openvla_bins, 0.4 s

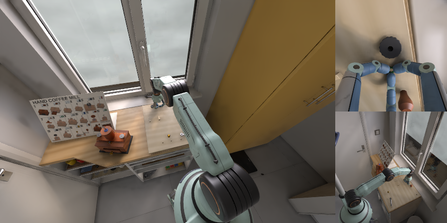R -83 -41 990, 0 66 75, 53 -64 56, 10, tips 0 -12 132, 11 7 132, -12 7 132. Base. Camera 733, 0 -65 -76

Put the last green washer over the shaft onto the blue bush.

115 123 95 128 128 128 0 128 128 128 128 128 128 128 128 128 128 128 128
